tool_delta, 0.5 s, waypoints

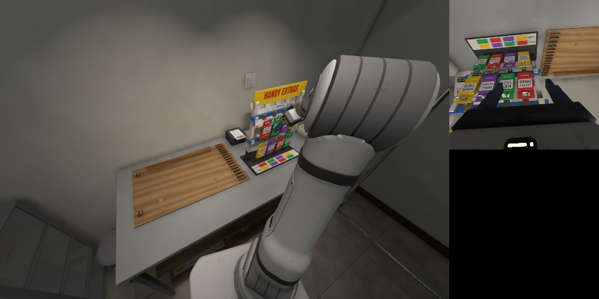R 273 378 587, -23 87 44, -88 0 -47, 90. Base. Head -14 41. Camera 715, 0 66 75, 100 0 0

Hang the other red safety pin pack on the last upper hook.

done
